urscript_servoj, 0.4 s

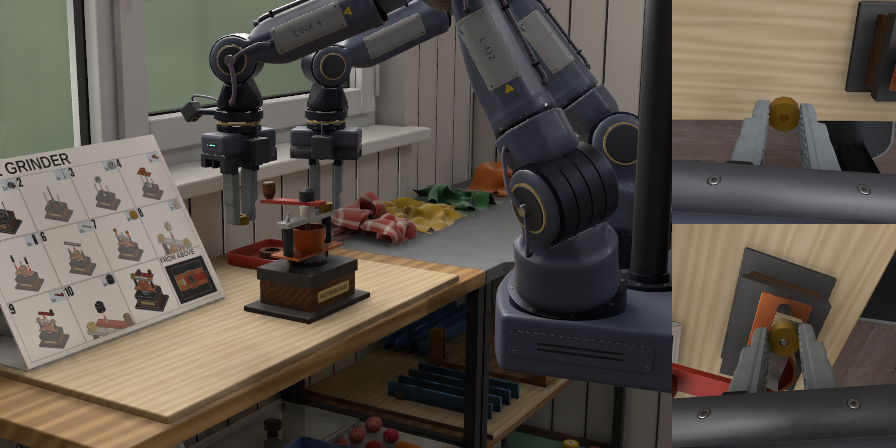R joints -24 44 6 82 -24 67 -62, 492 -7 175, 0 0 -100, -97 -23 0, 22. L joints -38 42 -57 83 16 68 150, 520 236 199, 0 0 -100, -25 -97 0, 22. Torso joints 508. Base. Camera -208 1578 520, 39 -90 -22, -92 -40 0
servoj([-0.4218, 0.7593, 0.1129, 1.4289, -0.4215, 1.1660, -1.0833]) # right
rq_move(203) # right
servoj([-0.6584, 0.7353, -1.0010, 1.4475, 0.2800, 1.1803, 2.6109]) # left
rq_move(203) # left
set_torso([0.508])
set_base([0.000, 0.000, 0.0000])

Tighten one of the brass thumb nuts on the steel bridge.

servoj([-0.5479, 0.7622, -0.0875, 1.4243, -0.2784, 1.1380, -0.2783]) # right
rq_move(255) # right
servoj([-0.6582, 0.7356, -1.0009, 1.4465, 0.2801, 1.1810, 2.6110]) # left
rq_move(254) # left
set_base([0.000, 0.000, 0.0004])
